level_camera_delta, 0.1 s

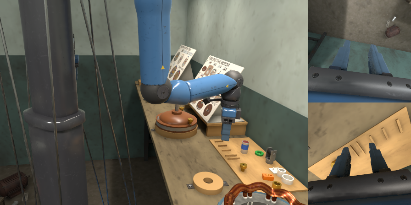R 293 424 875, -1 100 1, 24 0 97, 41. L -443 297 1287, -5 97 25, -98 0 -19, 40. Base. Camera 515, 1 32 95, 100 -2 0

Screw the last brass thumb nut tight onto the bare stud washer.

R524510444499477499500 L500500500500500500500 B500500500
